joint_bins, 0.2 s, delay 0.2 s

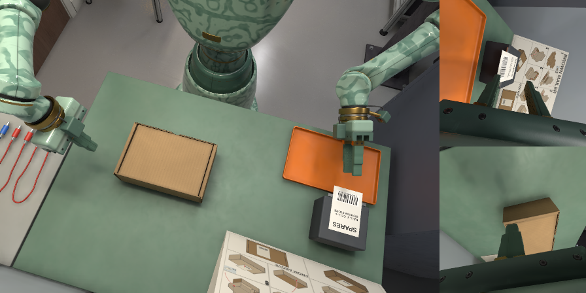R joints 83 28 -64 70 119 -107 -21, 606 -143 934, 1 34 -94, -100 -5 -3, 0. L joints 90 97 -122 133 -3 -67 34, 434 472 907, 86 32 -40, 41 4 91, 45. Torso joints 281. Base. Camera 741 188 1591, -34 -6 -94, -33 94 6

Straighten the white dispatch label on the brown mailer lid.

128 128 128 128 128 128 128 0 125 118 124 112 119 133 140 104 128 128 128 128
